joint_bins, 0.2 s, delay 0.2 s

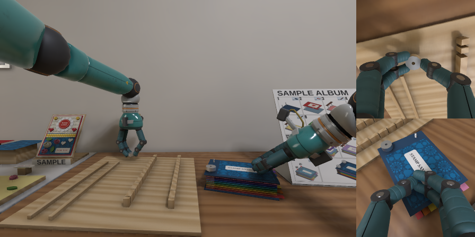R joints 80 13 -24 64 67 -68 47, 625 133 64, 14 76 -63, 98 -18 1, 0, tips 0 -5 145, 12 4 146, -12 3 145. L joints 94 73 -82 41 -75 79 -85, 588 557 39, 1 -1 -100, 29 -96 1, 14, tips 0 14 143, 12 -17 145, -12 -16 145. Torso joints 400. Base. Head 36 4. Camera 172 53 212, 81 58 -8, 58 -81 0

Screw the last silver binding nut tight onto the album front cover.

128 128 128 128 128 128 128 0 128 128 128 128 128 128 128 128 128 138 127 126 142 126 131 210 0 128 128 128 128 128 128 128 128 128 128 128 128 128 128 128
